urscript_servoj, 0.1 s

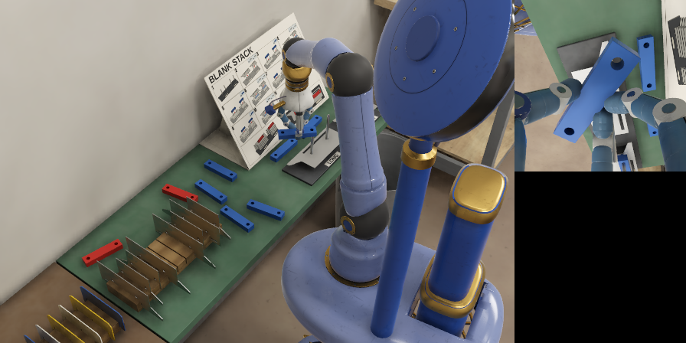R joints 23 11 -20 110 2 58 11, 357 -263 164, -1 -3 -100, 59 -81 2, 17, tips 0 -26 147, 7 8 143, -9 8 143. Torso joints 516. Base. Camera -226 1026 1379, 34 -63 -70, -88 -47 -1
servoj([0.4020, 0.1939, -0.3410, 1.9269, 0.0403, 1.0210, 0.1839])
rq_move(225)
set_thumb([0.000, -0.026, 0.147])
set_index([0.007, 0.008, 0.143])
set_middle([-0.009, 0.008, 0.143])
set_torso([0.516])
set_base([0.000, 0.000, 0.0000])

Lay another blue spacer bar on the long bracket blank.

servoj([0.4575, 0.2171, -0.3374, 1.8544, 0.0428, 1.0756, -0.0320])
rq_move(251)
set_thumb([0.000, -0.004, 0.137])
set_index([0.010, -0.007, 0.140])
set_middle([-0.013, -0.005, 0.141])
